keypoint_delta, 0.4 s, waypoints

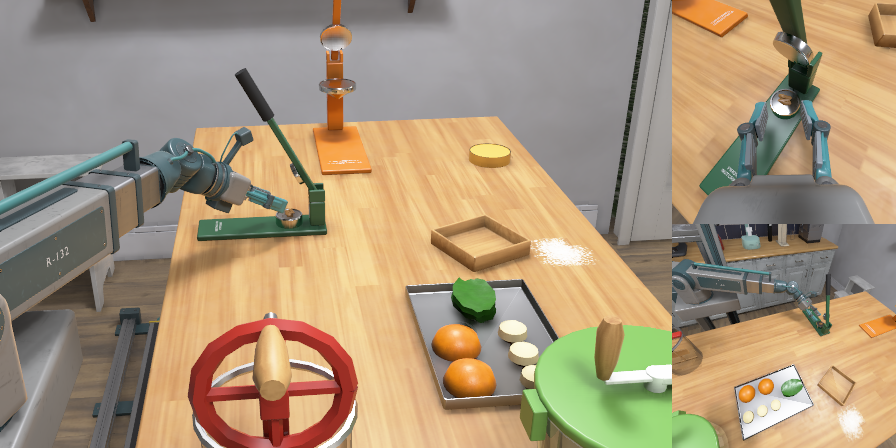R -128 618 1374, 65 53 54, 64 0 -77, 44. Camera 689, 0 44 90, 100 1 0

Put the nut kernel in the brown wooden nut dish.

R530522523500499500500500500
